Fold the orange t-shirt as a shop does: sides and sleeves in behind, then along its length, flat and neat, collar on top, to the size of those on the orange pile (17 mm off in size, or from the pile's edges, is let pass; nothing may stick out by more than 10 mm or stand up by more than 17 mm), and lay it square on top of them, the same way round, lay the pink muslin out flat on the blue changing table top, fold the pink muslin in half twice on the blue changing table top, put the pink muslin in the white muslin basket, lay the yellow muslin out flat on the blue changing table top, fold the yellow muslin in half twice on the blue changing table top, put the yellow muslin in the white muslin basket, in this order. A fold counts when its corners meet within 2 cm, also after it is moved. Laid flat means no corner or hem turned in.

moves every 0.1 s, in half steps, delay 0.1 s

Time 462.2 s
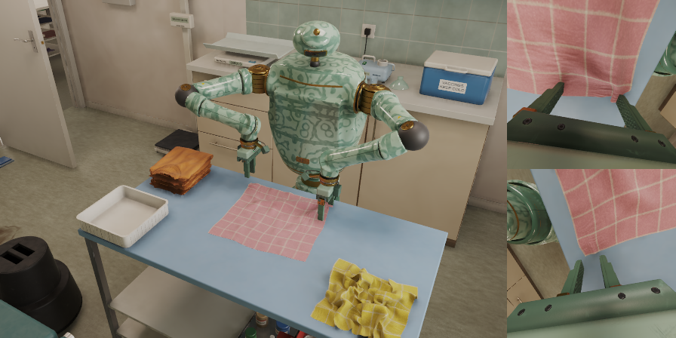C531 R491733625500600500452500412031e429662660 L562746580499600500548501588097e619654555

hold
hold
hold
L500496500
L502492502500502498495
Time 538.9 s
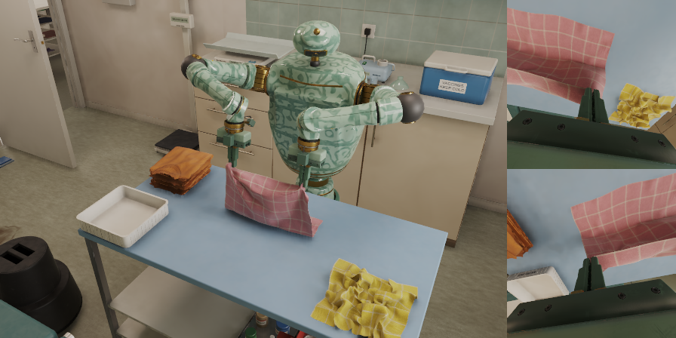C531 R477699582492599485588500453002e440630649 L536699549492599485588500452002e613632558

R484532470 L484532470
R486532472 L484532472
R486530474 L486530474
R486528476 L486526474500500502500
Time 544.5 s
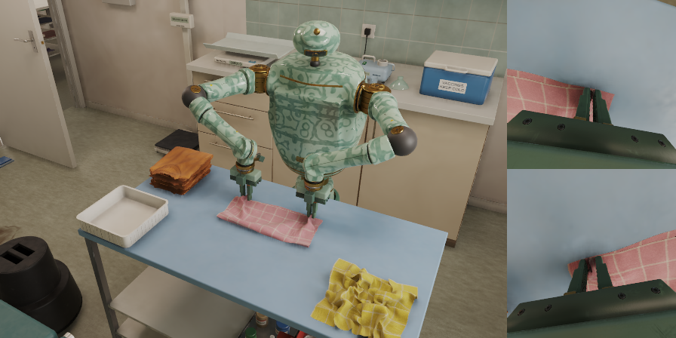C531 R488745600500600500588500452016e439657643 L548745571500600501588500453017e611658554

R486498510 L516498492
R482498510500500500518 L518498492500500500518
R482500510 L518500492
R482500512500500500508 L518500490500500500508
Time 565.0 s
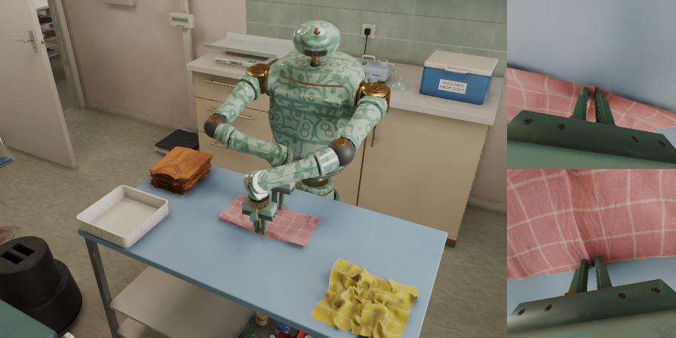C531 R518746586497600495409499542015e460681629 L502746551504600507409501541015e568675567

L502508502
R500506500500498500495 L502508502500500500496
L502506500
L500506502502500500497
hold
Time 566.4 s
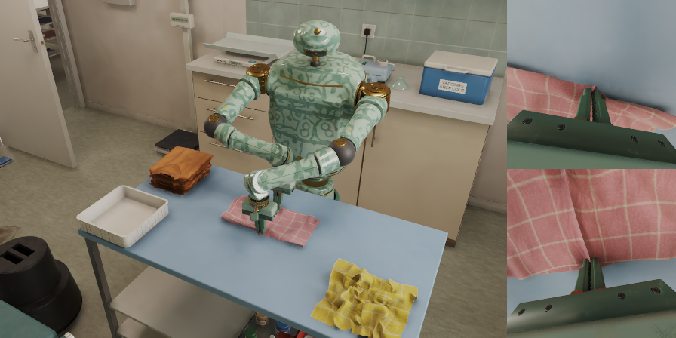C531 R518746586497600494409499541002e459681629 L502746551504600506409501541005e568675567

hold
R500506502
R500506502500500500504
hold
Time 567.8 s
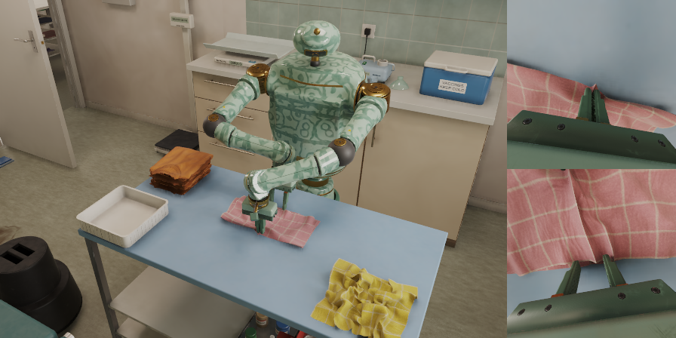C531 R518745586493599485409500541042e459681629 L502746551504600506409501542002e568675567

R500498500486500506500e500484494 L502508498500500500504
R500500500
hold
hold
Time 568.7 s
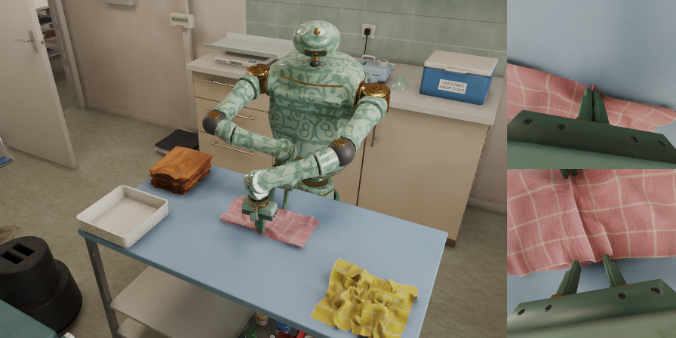C531 R518745586489597477410500544042e459677628 L502746551504600506409501542002e568675567

R496498492e502486494
R498502494e502486494
Re502486494
R500502500
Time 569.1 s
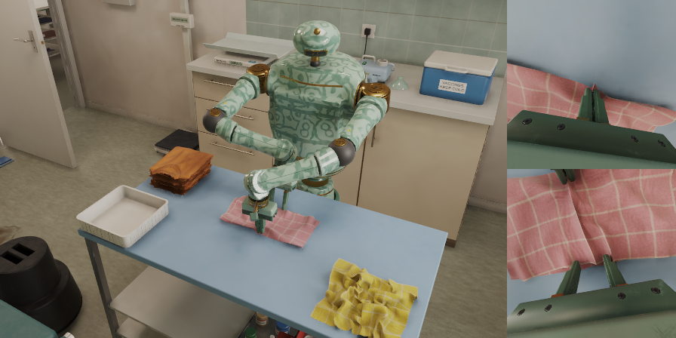C531 R517745585488597477411500546042e459674626 L502746551504600506409501542002e568675567

Re502490496
hold
hold
hold
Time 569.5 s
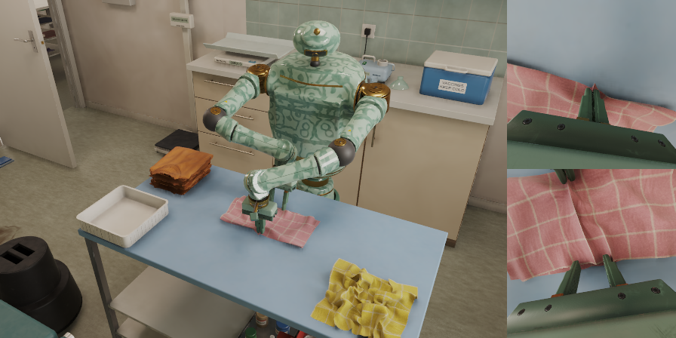C531 R517745585488597477411500546042e460672626 L502746551504600506409501542002e568675567

R498502498
R498504498
R498506498
R500506498
R500506498
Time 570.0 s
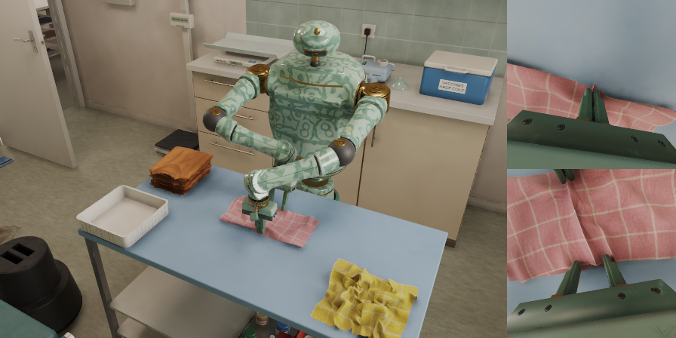C531 R517745585488597477411500546042e460673626 L502746551504600506409501542002e568675567

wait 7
R500506498500500500494
hold
hold
hold
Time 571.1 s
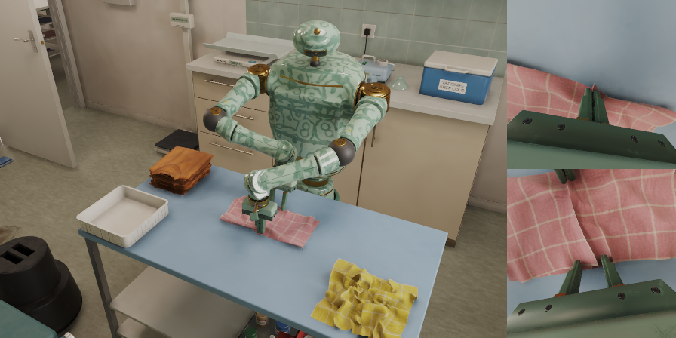C531 R517745585488597477411500546036e460673626 L502746551504600506409501542002e568676567

R498506500500500500495
hold
hold
hold
R500506500500502500495
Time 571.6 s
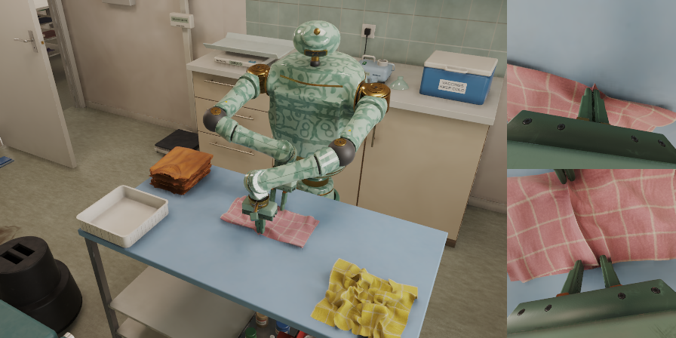C531 R517745585488596477411500546031e460673626 L502746551504600506409501542002e568676567

hold
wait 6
R500508500502500500494
R500506500
hold
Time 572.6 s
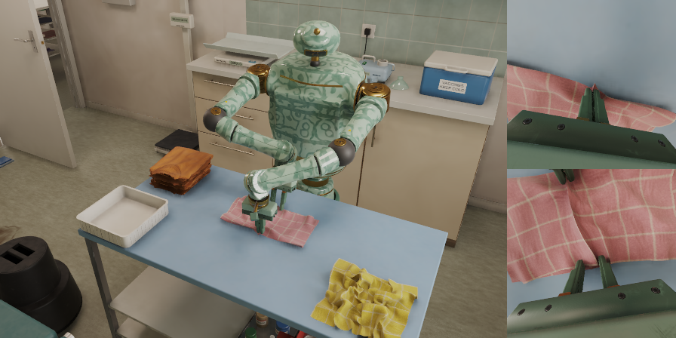C531 R517745585488597477412500547027e460673626 L502746551504600506409501542002e568676567

hold
hold
R498508500500500500500
R498506500500500500495
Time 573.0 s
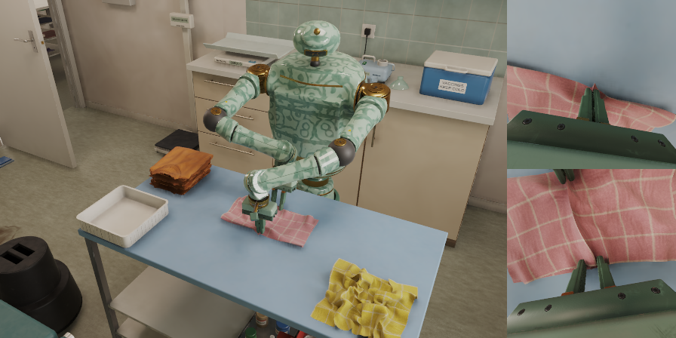C531 R517745585488597477412500547021e460673626 L502746551504600506409501542002e568676567

hold
hold
hold
R500508500500500500495
R500506500
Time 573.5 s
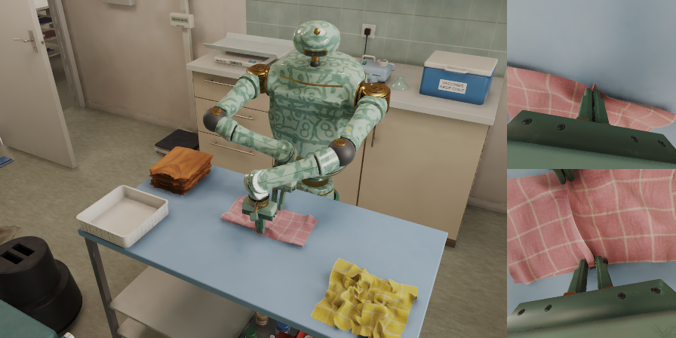C531 R517745585488597477412500547017e460673626 L502746551504600506409501542002e568676567

hold
hold
R500506500500500500496
R500506500500500500504
hold
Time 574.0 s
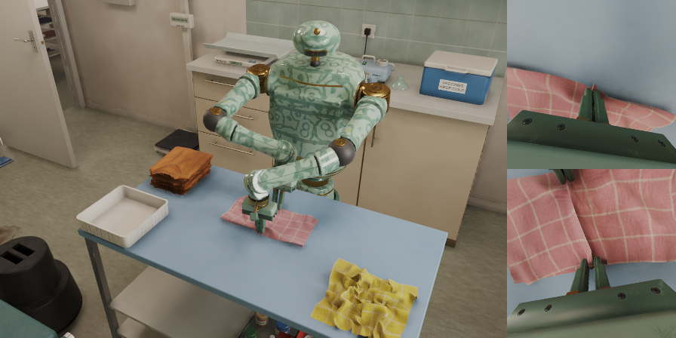C531 R517745585488596477412500547011e460673626 L502746551504600506409501542002e568676567

hold
R500506500502500500504
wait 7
R500500500 L502500500502498500500
R500492500500498498500 L502492500
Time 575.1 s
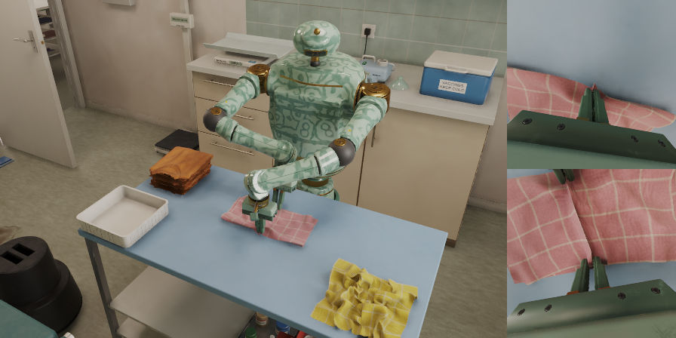C531 R517745585488597477412500547010e460673626 L502746551504600506409501542002e568675567

R500482500500498498504 L500482498
R500474502 L500474500
R502470502502500500500 L500470500
R502470502 L502470500
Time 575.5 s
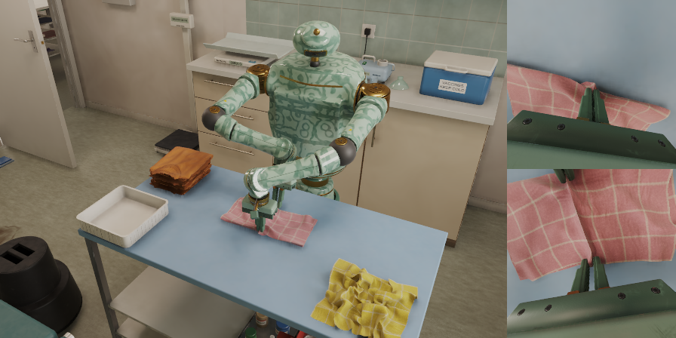C531 R517742585489597477411500546010e459671626 L502743551504600507409500541002e568674566

R500470502504498498500 L500468500
R500470502 L500468502
R502472502504500498500 L500470502
R502474502504500498500 L502472500
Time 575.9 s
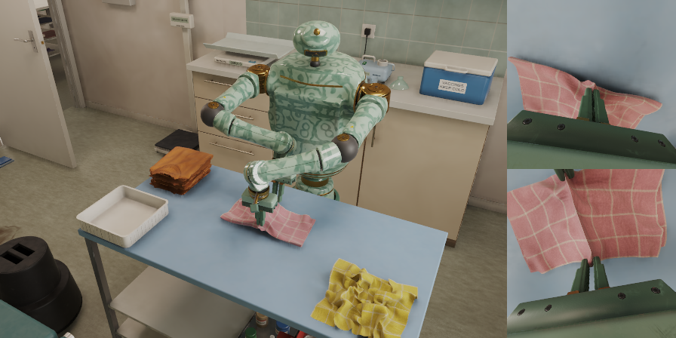C531 R517736585490597479411500545010e458667626 L502736551504600507409500541002e569670565

R502476502 L502476500
R500482502 L500482502
R500490502 L500488502
R500496500
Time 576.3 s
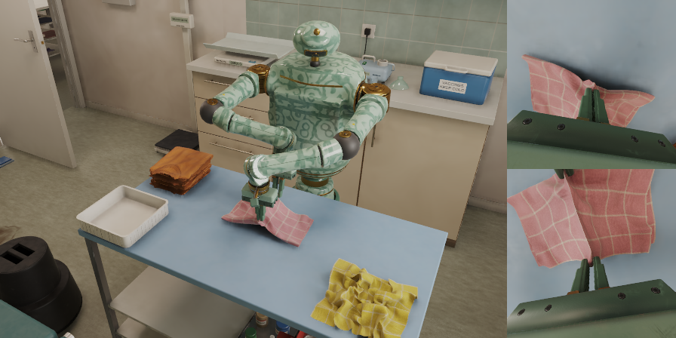C531 R517731585491598481411500545010e457664626 L502731551504600507409500541002e570667564

hold
hold
hold
R500490502502498500509 L500490502
R502480502502498500508 L500480502
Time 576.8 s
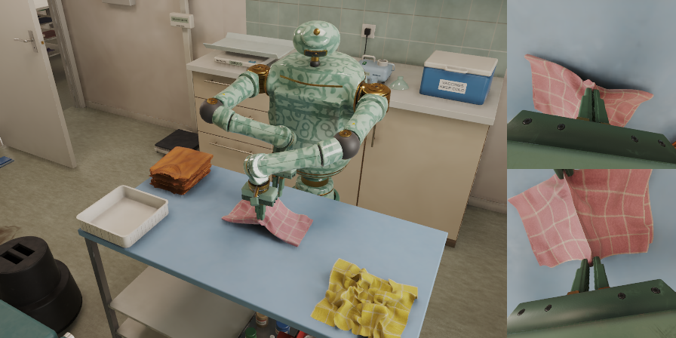C531 R517731585491598481411500545010e457664626 L502731551504600507409500541002e570667564

R502472500 L500472500
R502468502502500498507 L500468500
R500464502 L500464500
R500462502502500498504 L500460502
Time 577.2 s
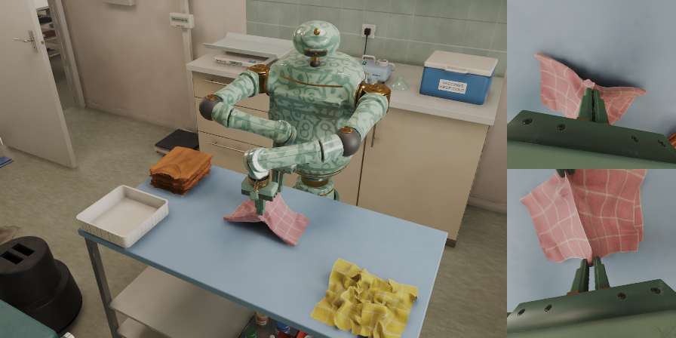C531 R517724585492598482410500544011e457660626 L502725551504600507409500541002e570663563

R500458500 L502456502
R502456502504500500500 L502456500500500502500
R502454502 L500454500
R502454502504498498500 L500454500498500500500
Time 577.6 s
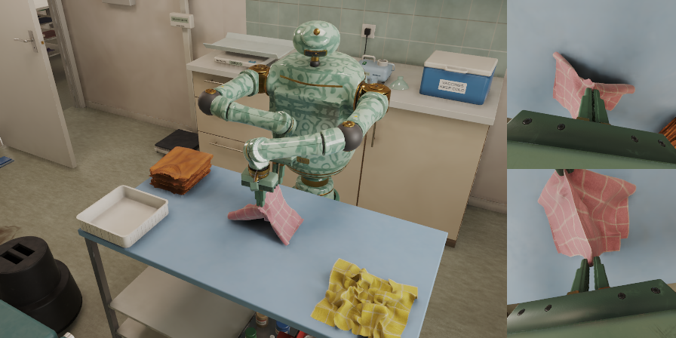C531 R517716585492598484410500544010e457655626 L502716551503600507409500541002e571658563

R500454502 L500454502498502500500
R500456502 L500456502
R500458500502500500500 L500456500
R502460500 L500458502
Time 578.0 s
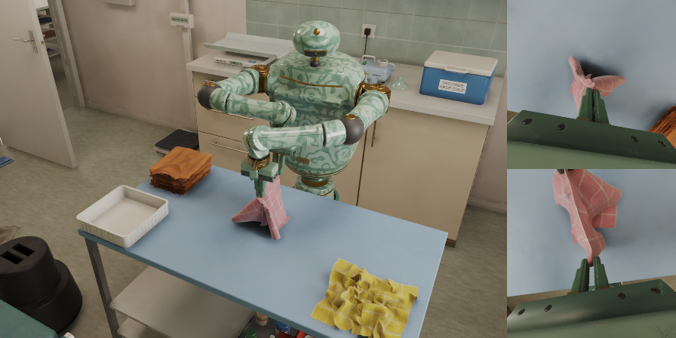C531 R517706585493599485410500543010e456649627 L502706551503600506409500541002e571652563

R502464500502500498500 L500464502498500500500
R502466502502500498500 L502466500
R500470502 L502472500
R500476502502500500500 L500476500500500502500
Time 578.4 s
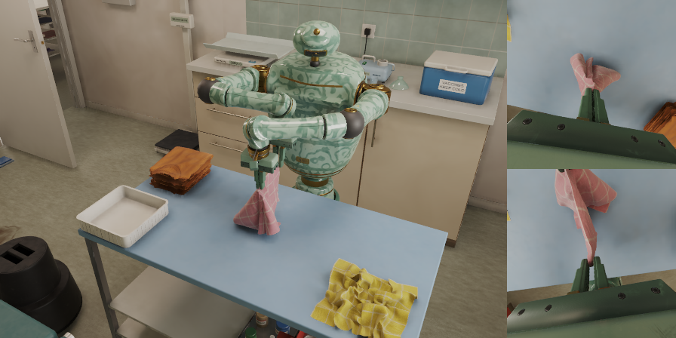C531 R517699585494599487410500543010e457644627 L502699551503600505409500541002e571647563

R500486500 L500486502
hold
hold
hold
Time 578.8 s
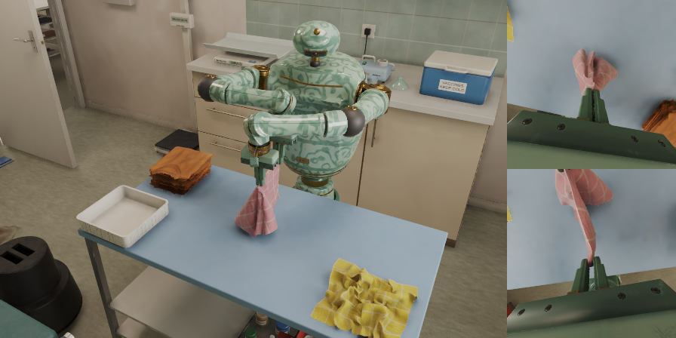C531 R517696585494599488410500543010e457642627 L502696551502600505409499541002e572646563

hold
hold
hold
hold
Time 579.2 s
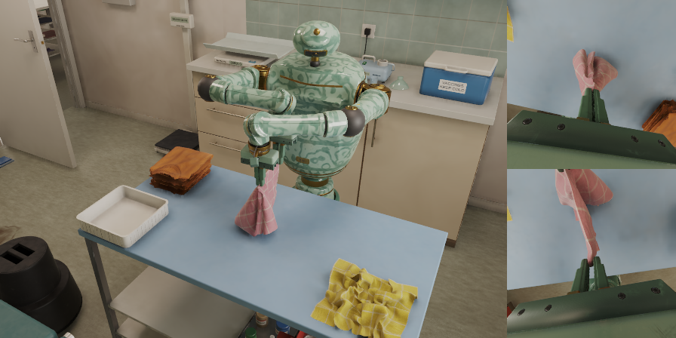C531 R517696585494599488410500543010e457642627 L502696551502600505409499541002e572646563

hold
hold
hold
hold
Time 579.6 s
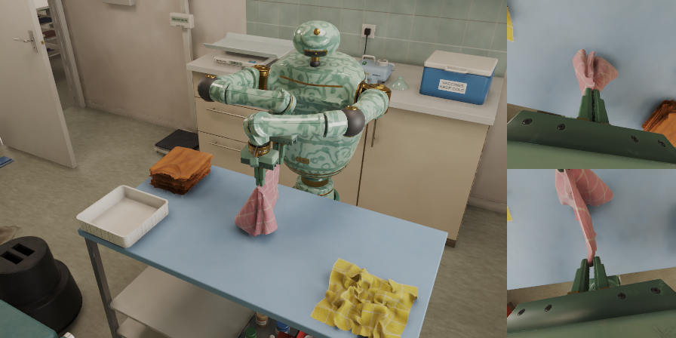C531 R517696585494599488410500543010e457642627 L502696551502600505409499541002e572646563

hold
hold
R500486498498500500509 L498486498498500500500
R498474496496500502506 L498472496496500502500
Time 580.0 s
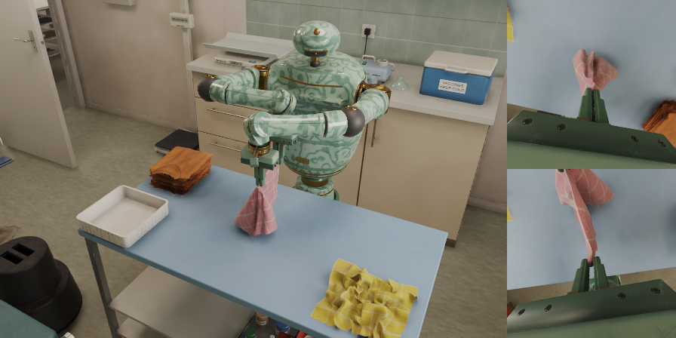C531 R517696585494599488410500543010e457642627 L502696551502600505409499541002e572646563

R496464494496500502500 L496462494496500502500
R496458492496500502504 L496458492494500502500
R494452490496500502500 L494452490494500502500
R494450490494500504500 L494450490494500502500
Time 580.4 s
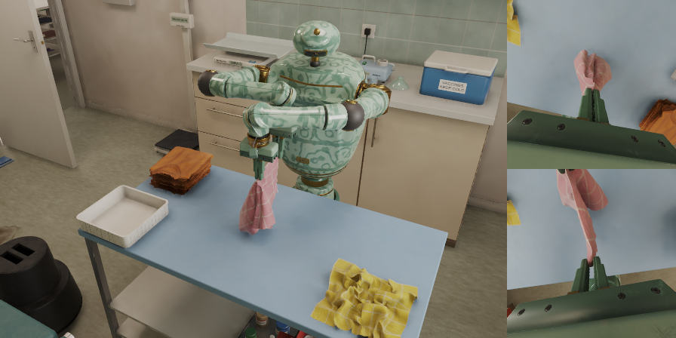C531 R516687583493599485410500543010e458636629 L501687549500600501409500541002e571640565

R494448490494500504500 L494448490494500502500
R494448488494500502500 L494448490492500504500
R494452488494500502500 L494452492492500504500
R494456490494500502500 L494456492494500502500
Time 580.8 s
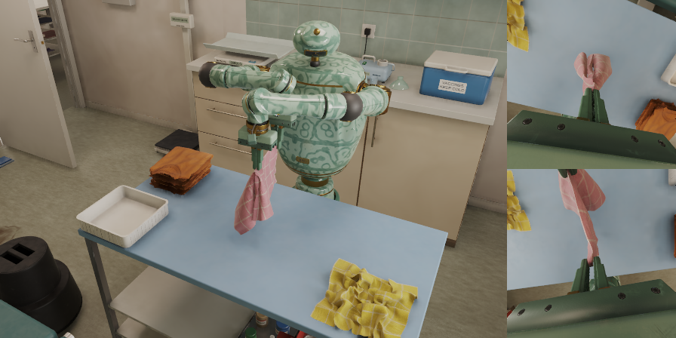C531 R515677581491598481410500543010e459631630 L500677547498600497409500541002e569635567

R496462494496500502500 L496462492496500502500
R496470494496500502500 L498468494496500502500
R498482496 L500482498
L500494500
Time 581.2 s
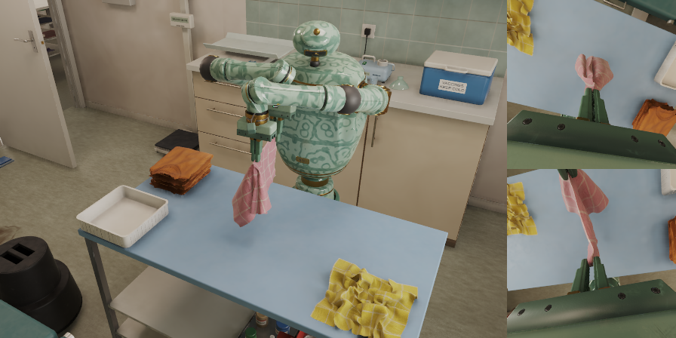C531 R514670579490597478410500543010e460626632 L499670545497600494409500541002e568630570

hold
hold
hold
hold
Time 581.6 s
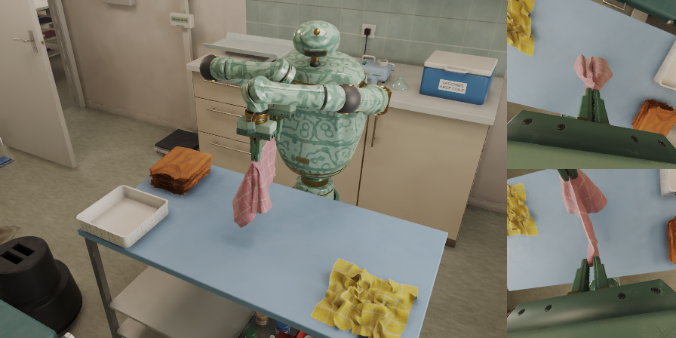C531 R514670579489597478410500543010e460625632 L499670545497600494409500541002e568630570

hold
hold
hold
hold
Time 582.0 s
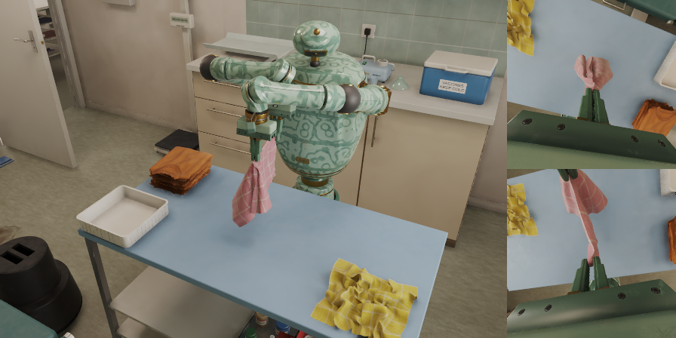C531 R514670579490597478410500543010e460625632 L499670545497600494409500541002e568630570

hold
hold
hold
hold
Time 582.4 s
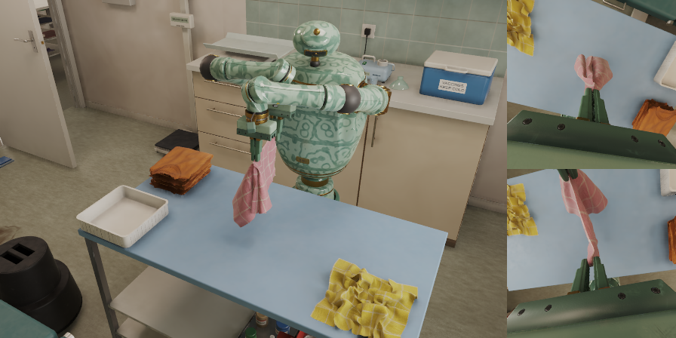C531 R514670579490597478410500543010e460625632 L499670545497600494409500541002e568630570

hold
hold
hold
hold
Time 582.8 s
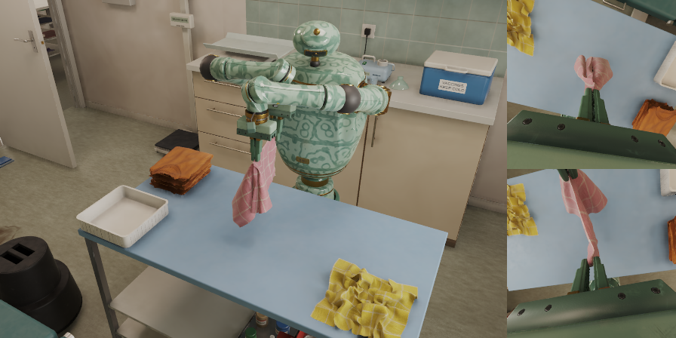C531 R514670579490597478410500543010e460625632 L499670545497600494409500541002e568630570

hold
hold
hold
hold
hold
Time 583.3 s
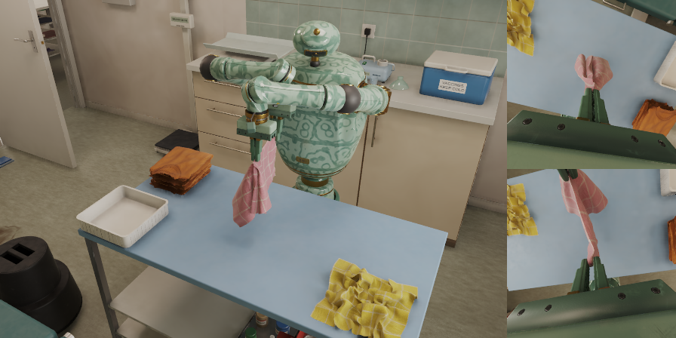C531 R514670579490597478410500543010e460625632 L499670545497600494409500541002e568630570

hold
hold
hold
hold
hold
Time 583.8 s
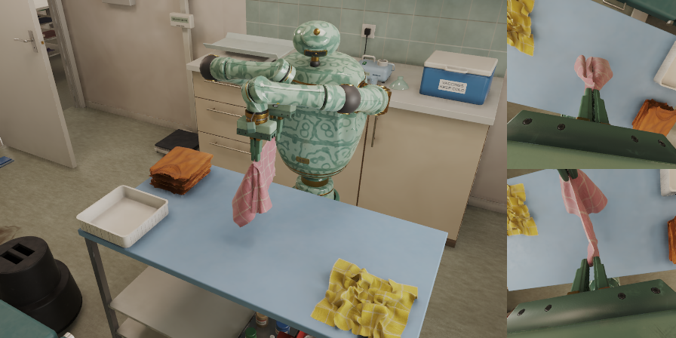C531 R514670579490597478410500543010e460625632 L499670545497600494409500541002e568630570

hold
hold
hold
R496500500500494502509 L502498498500496500500
